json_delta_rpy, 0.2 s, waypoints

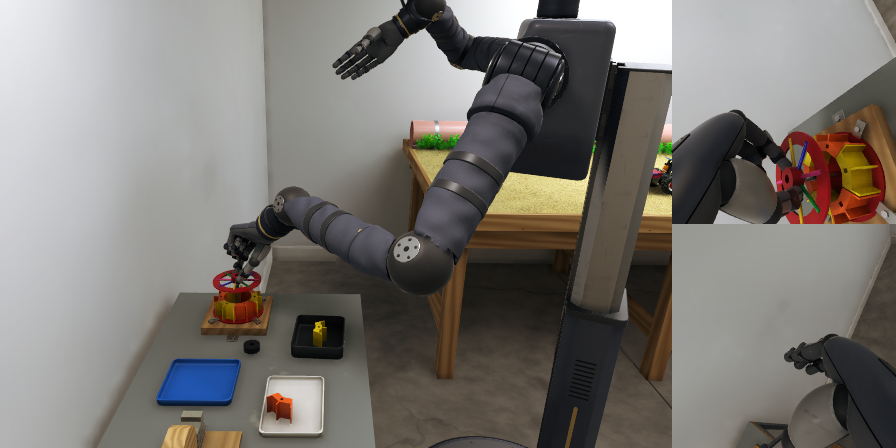R 501 -79 1359, 43 77 -47, 68 -62 -38, 96, tips 15 -12 123, 21 106 124, 4 106 125, -13 107 122, -28 104 102. L 568 305 955, 35 38 -86, -74 67 0, 9, tips 15 -30 124, 15 -62 125, 7 -45 62, -10 -43 56, -22 -42 51. Camera -30 1127 1468, 39 -84 -37, -91 -42 2

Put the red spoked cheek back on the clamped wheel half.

{"right": {"position": {"x": 0.1, "y": 0.2, "z": -0.1}, "rotation": {"roll": 0.0, "pitch": 0.0, "yaw": -0.1}}, "left": {"position": {"x": 0.3, "y": 0.1, "z": -4.1}, "rotation": {"roll": 0.2, "pitch": -0.4, "yaw": 0.0}, "grip": 0.00, "thumb": {"thumb_x": 0.8, "thumb_y": -12.2, "thumb_z": -3.0}, "index": {"index_x": 1.8, "index_y": 11.2, "index_z": -3.7}, "middle": {"middle_x": 0.0, "middle_y": 0.0, "middle_z": -0.1}, "ring": {"ring_x": -0.1, "ring_y": -0.3, "ring_z": -0.2}, "little": {"little_x": 0.4, "little_y": 0.0, "little_z": -0.1}}}
